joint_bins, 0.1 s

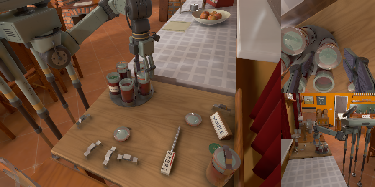R joints -68 111 74 110 -116 -97 72, 648 58 130, 0 0 -100, 87 -49 0, 69. Torso joints 541. Base. Camera 888 -457 504, -34 67 -66, 91 40 -7

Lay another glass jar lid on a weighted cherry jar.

134 130 127 119 127 124 130 146 128 128 128 128
